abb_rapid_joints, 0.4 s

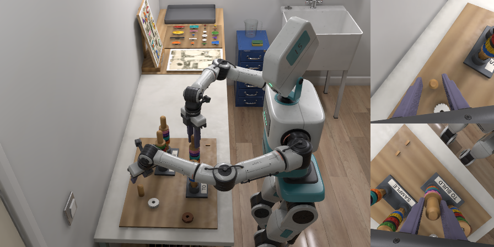R joints 107 2 -88 72 -74 97 -146, 461 42 214, 0 0 -100, -61 80 0, 37. L joints 87 26 -79 48 -85 70 -29, 703 177 124, 31 -35 -88, -76 -65 -1, 47. Torso joints 365. Base. Camera 386 1319 1335, 7 -78 -62, -100 -6 -4
T_ROB_R: MoveAbsJ [106.9,2.3,-88.5,72.2,-74.3,97.0,-146.2], vmax, fine, tool0;
T_ROB_R: g_MoveTo 36.6;
T_ROB_L: MoveAbsJ [86.8,26.0,-78.9,48.2,-85.4,70.4,-29.5], vmax, fine, tool0;
T_ROB_L: g_MoveTo 46.6;
Set_torso [365.1];
Set_base [0.0,0.0,0.0];

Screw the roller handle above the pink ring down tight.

T_ROB_R: MoveAbsJ [107.0,2.4,-88.8,72.2,-74.1,96.9,-141.5], vmax, fine, tool0;
T_ROB_R: g_MoveTo 0.0;
